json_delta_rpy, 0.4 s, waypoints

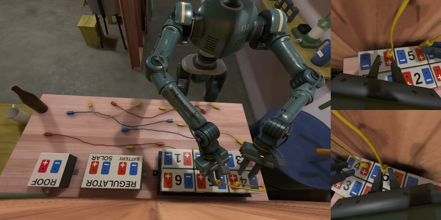R 712 -81 242, 56 32 -77, 50 -86 1, 16. L 687 48 226, 59 -22 -77, -34 -94 0, 30. Base. Camera 764 -301 836, -49 4 -87, -2 100 6

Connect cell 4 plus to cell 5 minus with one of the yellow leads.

{"right": {"position": {"x": -0.1, "y": 40.5, "z": -23.9}, "rotation": {"roll": 0.0, "pitch": 0.0, "yaw": -0.1}, "grip": 0.00}, "left": {"position": {"x": -21.7, "y": 29.0, "z": -1.0}, "rotation": {"roll": -0.1, "pitch": 0.1, "yaw": -0.1}}, "base": {"forward": -0.1, "left": -0.2, "turn_left": 0.0}}
